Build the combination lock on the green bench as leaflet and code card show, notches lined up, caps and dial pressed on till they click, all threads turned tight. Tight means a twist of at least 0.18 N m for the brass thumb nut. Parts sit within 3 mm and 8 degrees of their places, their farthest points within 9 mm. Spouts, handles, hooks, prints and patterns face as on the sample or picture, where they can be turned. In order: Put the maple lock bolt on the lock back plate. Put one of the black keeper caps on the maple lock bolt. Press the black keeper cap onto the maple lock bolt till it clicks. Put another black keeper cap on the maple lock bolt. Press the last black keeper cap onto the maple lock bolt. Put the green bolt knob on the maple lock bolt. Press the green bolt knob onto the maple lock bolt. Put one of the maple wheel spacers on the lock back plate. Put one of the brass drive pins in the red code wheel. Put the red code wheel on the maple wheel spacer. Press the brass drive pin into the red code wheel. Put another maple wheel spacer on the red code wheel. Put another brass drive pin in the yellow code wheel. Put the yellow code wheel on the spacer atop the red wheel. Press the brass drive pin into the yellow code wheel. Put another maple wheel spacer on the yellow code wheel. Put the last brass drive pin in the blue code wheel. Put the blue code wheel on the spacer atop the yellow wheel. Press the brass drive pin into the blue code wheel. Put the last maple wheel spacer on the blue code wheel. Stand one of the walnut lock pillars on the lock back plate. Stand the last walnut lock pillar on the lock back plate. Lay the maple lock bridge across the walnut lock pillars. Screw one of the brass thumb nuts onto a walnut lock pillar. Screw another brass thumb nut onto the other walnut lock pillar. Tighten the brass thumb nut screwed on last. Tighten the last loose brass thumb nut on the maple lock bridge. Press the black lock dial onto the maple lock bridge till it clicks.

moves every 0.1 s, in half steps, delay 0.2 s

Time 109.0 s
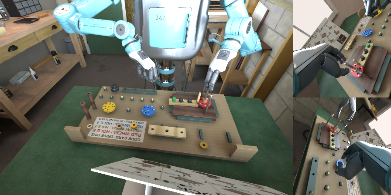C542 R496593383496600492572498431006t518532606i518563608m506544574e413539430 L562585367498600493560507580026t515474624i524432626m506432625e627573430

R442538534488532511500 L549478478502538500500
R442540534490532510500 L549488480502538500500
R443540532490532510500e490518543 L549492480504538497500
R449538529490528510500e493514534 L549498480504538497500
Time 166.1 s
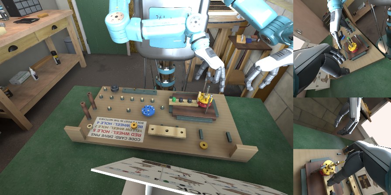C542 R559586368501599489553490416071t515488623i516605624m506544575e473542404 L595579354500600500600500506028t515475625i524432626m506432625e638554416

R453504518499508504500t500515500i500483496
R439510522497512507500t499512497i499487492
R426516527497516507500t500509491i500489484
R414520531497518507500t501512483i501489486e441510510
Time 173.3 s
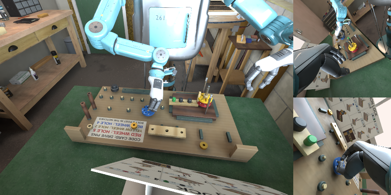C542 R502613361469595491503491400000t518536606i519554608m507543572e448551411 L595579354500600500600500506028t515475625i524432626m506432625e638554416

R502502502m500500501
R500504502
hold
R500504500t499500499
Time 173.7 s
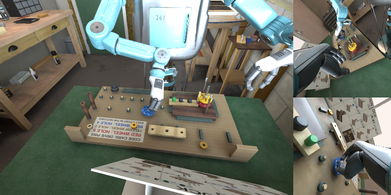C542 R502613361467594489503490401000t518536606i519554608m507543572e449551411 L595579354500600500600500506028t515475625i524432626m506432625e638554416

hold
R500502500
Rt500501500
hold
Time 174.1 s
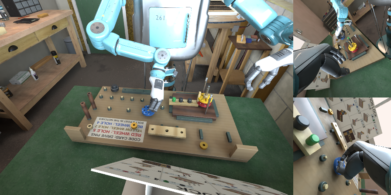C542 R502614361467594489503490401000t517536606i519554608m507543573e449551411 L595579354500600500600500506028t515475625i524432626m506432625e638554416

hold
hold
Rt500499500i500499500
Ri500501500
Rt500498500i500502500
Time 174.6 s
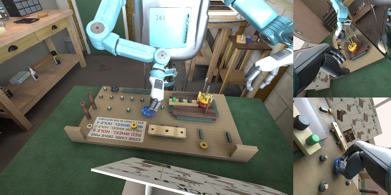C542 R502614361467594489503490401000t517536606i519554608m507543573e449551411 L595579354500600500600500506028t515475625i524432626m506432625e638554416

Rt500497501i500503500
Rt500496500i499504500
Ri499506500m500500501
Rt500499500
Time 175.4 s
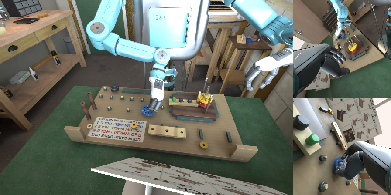C542 R502614361467594489503490401006t517532607i518561608m507543574e449551411 L595579354500600500600500506028t515475625i524432626m506432625e638554416

R498474500501500494500
R494480499503500485500
R489490498508498478500
R485496499509498474500e452488514
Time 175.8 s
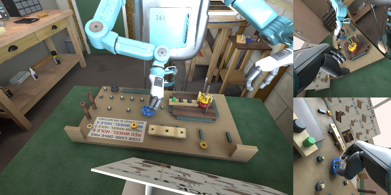C542 R502611361468594489503490401005t517532606i518562608m507543574e448550411 L595579354500600500600500506028t515475625i524432626m506432625e638554416

R486498501509498472500
R488498500509500472500
R490502500507500476500
R492506500505500483500
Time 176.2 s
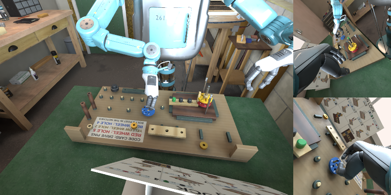C542 R500609361483598494503494400005t517532606i518562608m507543574e438548414 L595579354500600500600500506028t515475625i524432626m506432625e638554416

R494506499504498489500
R498504500
hold
hold
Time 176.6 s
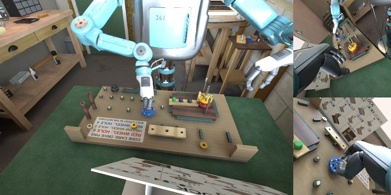C542 R499610361499600498502498400005t517532606i518562608m507543574e433548418 L595579354500600500600500506028t515475625i524432626m506432625e638554416

hold
Rt501499501i500501501m499500501
Rt501493508i499510511m499501512
Rt501479517i500526517m498514535
Rt499465517i504537514m499537547
Rt498466509i504532504m500558538
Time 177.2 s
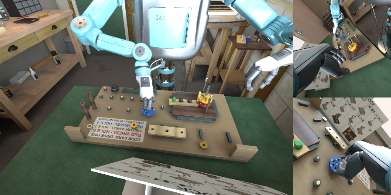C542 R499610361500600499503499400008t518531608i517564612m506543576e433548418 L595579354500600500600500506028t515475625i524432626m506432625e638554416

Rt498476501i506518499m502545518
Rt498488498i504507499m502528503
Rm501513499
Rt499498499
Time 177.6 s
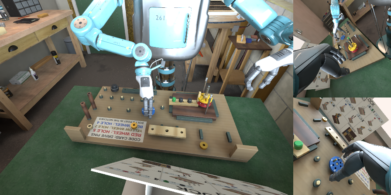C542 R499610361500600499503499400090t517494624i521603625m505594626e433548418 L595579354500600500600500506028t515475625i524432626m506432625e638554416

Rt500501501i500498501m500498500
R500506500500498500500t500507501i500494500m500490500
R500514500500494500500t500512501i500489500m500488500
R498522500500494500500t500513501i500489500m500488500
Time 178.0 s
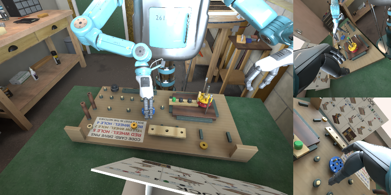C542 R499610361500600499503499400096t515489623i524604625m507606625e433548418 L595579354500600500600500506028t515475625i524432626m506432625e638554416

R498524500t500510500i500495500m500495500
R500516500i500495500m500495500
Rt500502498
Rt500498500i500495500m500496500
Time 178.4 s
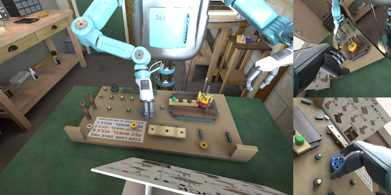C542 R499614361500600499506499400074t515503626i524592625m506591625e433550419 L595579354500600500600500506028t515475625i524432626m506432625e638554416

Rt500501500i500499500m500499500
Rt500502500i500499500m500499500
Rt500508500i500495500m500495500
Rt500510500
Rt500504500i500495500m500495500
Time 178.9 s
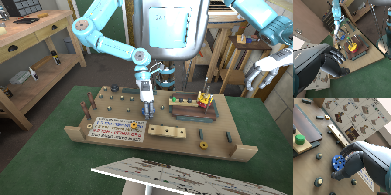C542 R499615361500600499506499400068t516504625i524588625m506588625e433550419 L595579354500600500600500506028t515475625i524432626m506432625e638554416

Rt500504500i500495500m500495500
Ri500498500m500498500
Rt500516498i500493499m500493498
Rt501528495i499488499m500488497
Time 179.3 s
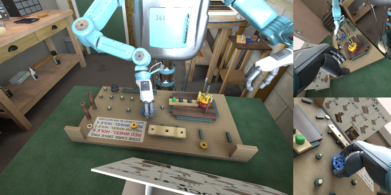C542 R499615361500600499506499400056t516511625i524582625m506582625e433550419 L595579354500600500600500506028t515475625i524432626m506432625e638554416

Rt502531493i499486498m500486496
R500494500t502528494i499485498m500486497
R500484500t502522496i499488499m500488498
R500476500t501517498i499490499m500491499
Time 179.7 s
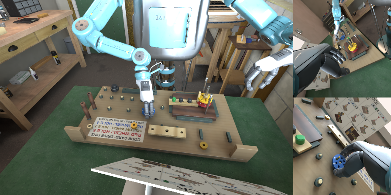C542 R499615361500600499506499400051t515514624i524581625m506581625e433550419 L595579354500600500600500506028t515475625i524432626m506432625e638554416

R500470500t501512498i499493499m500493499
R504460499500498500500t501508499i499495499m500495499e494476491
R512448500500496500500t501506500i499496500m500496500e497470486
R533440504500492500500t501506500e510472480
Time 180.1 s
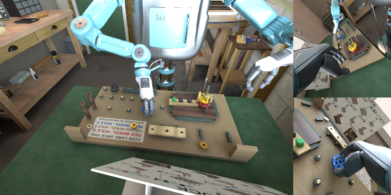C542 R499610361500600499506499400052t515514624i524580625m506581625e432548418 L595579354500600500600500506028t515475625i524432626m506432625e638554416

R558436507500486500500t500508500e527476470
R577440507500480500500t500511499i499495500m500495499e542478465
R589446509500478500500t501513499i499494500m500494499e552480463
R596454509500476500500i499494499e560480466
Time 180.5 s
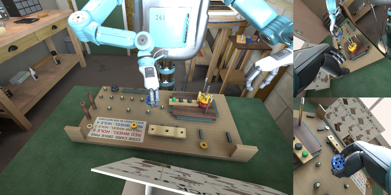C542 R506598362500600499512499401053t516512625i524580626m506580626e434543414 L595580354500600500600500506028t515475625i524432626m506432625e638554416

R598460511500476500500t501512499e567482468
R600464511500476500500t500511499m500495499e570482472
R600470511500474500500e573484475
R600474509500474500500i500495500e573486479
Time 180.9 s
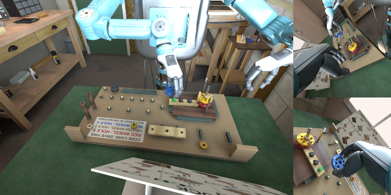C542 R525588364500600499529499404052t516513625i523580625m506580626e447538406 L595579354500600500600500506028t515475625i524432626m506432625e638553416

R600480509500474498500e575488485
R589486509500478498500
R577494509500482500500
R556506507500486500500t500510499
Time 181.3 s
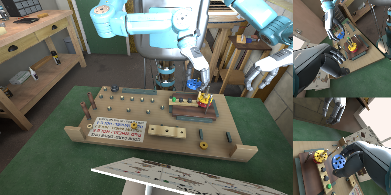C542 R544583366500600499545499411053t516513625i524580625m506580626e463535402 L595580354501600500600499506028t515475625i524432626m506432625e638554416

R537516503500490498500t500509499m500496499
R516518501
R504512501t501510499m500495499
R500506502t501511499
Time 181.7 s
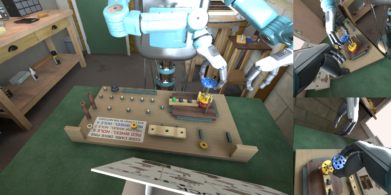C542 R559583367500600499556499417053t516513625i524580626m506580626e473535402 L595579354500600500600500506028t515475625i524432626m506432625e638554416

hold
R500502500
hold
hold
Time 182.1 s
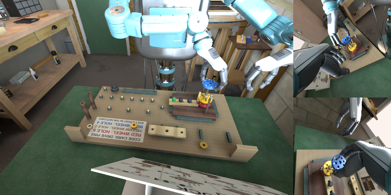C542 R560585368501600499556499417053t516513625i524580626m506580625e474536402 L595579354500600500600500506028t515475625i524432626m506432625e638554416

hold
R500500500500504500500t500509499
R498500500500510498500m500496499
hold
R500502500500504500500t501510499m500495499
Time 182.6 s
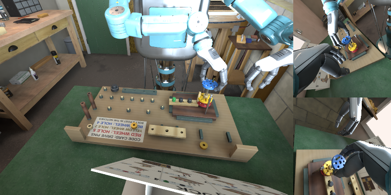C542 R560585367501600499556499417053t516513625i524580626m506580625e474537402 L595579354500600500600500506028t515475625i524432626m506432625e638554416

R502506500495500507500t501511499
R502512502493500514500
R505514503491500514500
R505514503492500510500
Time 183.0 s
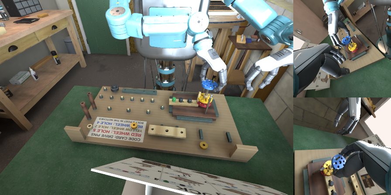C542 R560586367500600498552498415053t516513624i524580626m506580625e475537402 L595579354500600500600500506028t515475625i524432626m506432625e638554416

R502510502495500505500
R500508500
R498504498502500498500
R495502497505500495500
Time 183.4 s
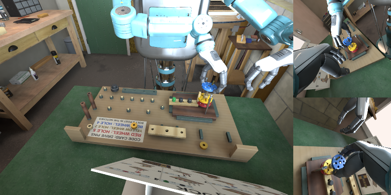C542 R561588368492599492553498415053t516513624i524580626m506580625e479537403 L595579354500600500600500506028t515475625i524432626m506432625e638554416

R495504497508500490500
R495506497509500486500
R498514498508500488500e484508501
R498522500
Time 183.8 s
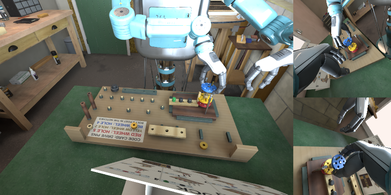C542 R560589368495600494553498415053t516513624i524580626m506580625e477538403 L595579354500600500600500506028t515475625i524432626m506432625e638554416

R500526500502500498500 L500500500
R500526500
R500524500
R500522500
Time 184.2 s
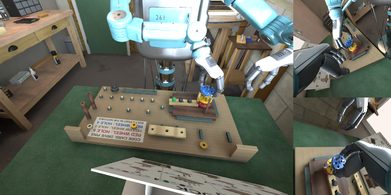C542 R560593367501600499552499415053t516513624i524580626m506580625e474540403 L595579354500600500600500506028t515475625i524432626m506432625e638554416

Rt500510499m500496499
R500504500
hold
hold
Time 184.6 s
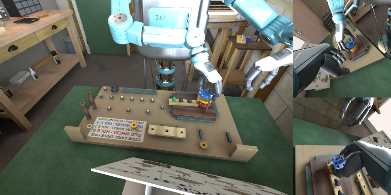C542 R560598367502600499552499415053t516513624i524580626m506580625e475543404 L595579354500600500600500506028t515475625i524432626m506432625e638554416

hold
Rt500505500i499497500m500498500
Rt501500500i500499500m500499500
Rt500499500i500501500m500501500
Rt500498500i500502500m500502500
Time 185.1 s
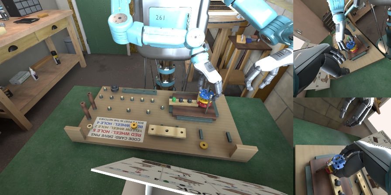C542 R560598367502600499552498415053t516512625i524581626m506581625e475543404 L595579354500600500600500506028t515475625i524432626m506432625e638554416

Rt500498500i500503500m500503500
Rt500497500i500503500m500503500
Rt499497500i500504500m500504500
hold
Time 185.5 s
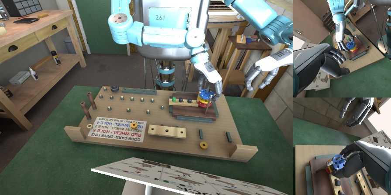C542 R560598367502600499552498415058t516510625i524583626m506583625e475543404 L595579354500600500600500506028t515475625i524432626m506432625e638554416

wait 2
L500498498500496500500
L497498496500492500500
R500492500 L496498493500486500500
R502476500 L496498489500482500500
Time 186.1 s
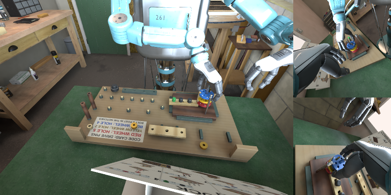C542 R560598367502600499552498415064t516508625i524586626m507586625e475543404 L594579354500600500600500508028t515475625i524432626m506432625e638554416

R511460496500496500500 L493500485500476500500
R526450489500488502500 L493504483500470502500
R539454480500480502500 L492506481498466500500
R548470476500476502500 L492506481498466500500
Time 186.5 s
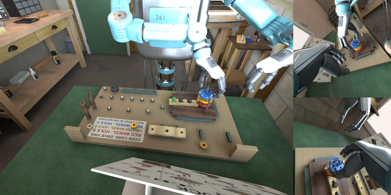C542 R562592367502600499554499416064t515508625i524586626m506586625e475541404 L593579352500600500597500523028t515475625i524432626m506432625e638554416

R539494480500482502500 L493506483500470500500
R522514489500490502500 L493508487500476500500
R509520496500496500500 L494508491500482500500
R504514499 L495508493500486500500
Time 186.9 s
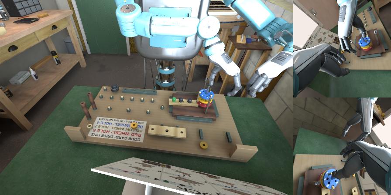C542 R570587363500600500565500424064t515508625i524586626m506586625e484535403 L592580348500600500590500543028t515475625i524432626m506432625e638556418

R500506498 L497506495500492500500
hold
hold
hold
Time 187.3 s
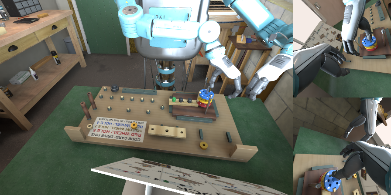C542 R571590362500600500566500425064t515508625i524586626m506586625e485537404 L591582347500600500585500552028t515475625i524432626m506432625e637557419

R500502500
R500506498
R502508500
R502506502
R503506504
R503506504
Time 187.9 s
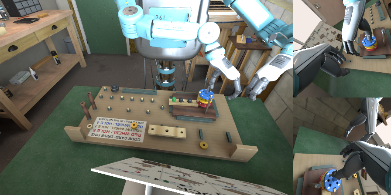C542 R571591362500600500566500425064t515508625i524586626m506586625e485537404 L591582346500600500585500552028t515475625i524432626m506432625e637557419

R500508502e500498498
R500512500
R498514498
R498514500
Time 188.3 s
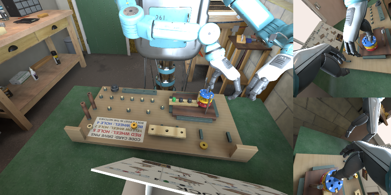C542 R571591363500600500566500425064t515507625i524586626m506586625e486537404 L591582346500600500585500552028t515475625i524432626m506432625e637557419

R498516498t499499500
R498518498
R496518499
R496522499
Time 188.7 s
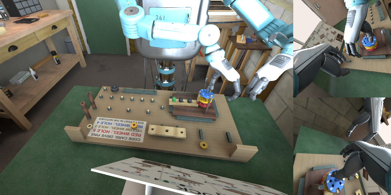C542 R571593363500600500566500425064t515508624i524586626m506586625e486538404 L591582347500600500585500552028t515475625i524432626m506432625e637557418

hold
hold
Rt501500500
hold
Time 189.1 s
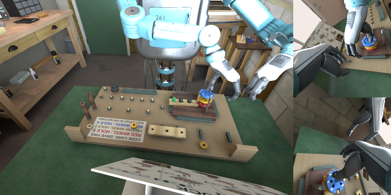C542 R572593363499600501567501425064t514507624i524586626m506586625e487538404 L591582347500600500585500552028t515475625i524432626m506432625e637557418

R493520497
R493514497t502501501
R493506495498500498500
R493504495
R495502497
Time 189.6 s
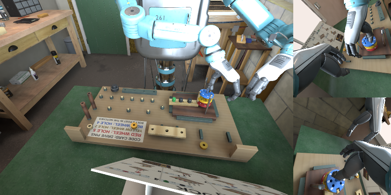C542 R571593363499600501567501425064t515507624i524586626m506586625e487538404 L591582347500600500585500552028t515475625i524432626m506432625e637557418

R498500498
R498498498
R498496498t499500501
R500492500t498500500
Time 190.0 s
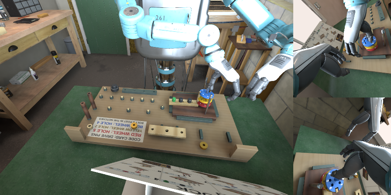C542 R571593362500600501567501425064t517508625i524586626m506586625e486538404 L591582346500600500585500552028t515475625i524432626m506432625e637557418

R500492500
hold
hold
hold
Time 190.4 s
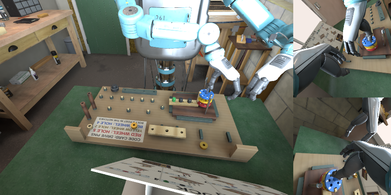C542 R571591362500600500567500425064t515508625i524586626m506586625e485537404 L591582346500600500585500552028t515475625i524432626m506432625e637557418

R500484500t500504500i500495500m500494500
R498466500t500510500i500490500m500489500
R481452498500498500500t500511500i500489500m500488500
R460450494500496500500t500511500i500488500m500488500
R430458487500494500500t500510500i500494500m500495500e428476486
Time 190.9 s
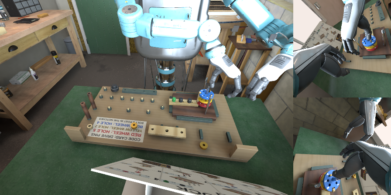C542 R571589362500600500567500425059t515509625i524584626m506583625e485536403 L591582346500600500585500552028t515475625i524432626m506432625e637557418

R407472484500494498500t500503500i500494500m500495500e406482490 L500500500
R393482483500492498500t500504500
R391490483500492500500t500503499i500496499m500497499
R391494483500492500500t501510498i499494499m500495499
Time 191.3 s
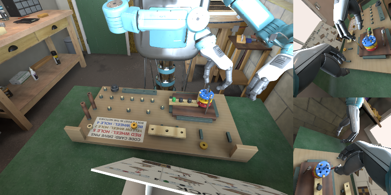C542 R557579360501600499569499428033t515523625i524571626m506571625e470531400 L591582346500600500585500552028t515475625i524432626m506432625e637557419

R391498483500492500500t500501500i499500500m499500500
R388500481500492500500i500502500m500501500
R388502481500490498500e414494529
R388506481500490498500e419492534
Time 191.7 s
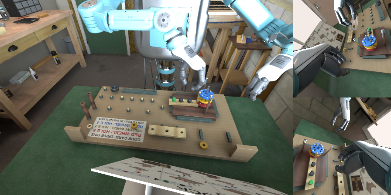C542 R534577357501600499574498432023t516529624i523566625m506567625e449531404 L591582346500600500585500552028t515475625i524432626m506432625e638557419

R388508481500492500500
R390510481500492500500
R391512483500492500500
R390514481500492500500
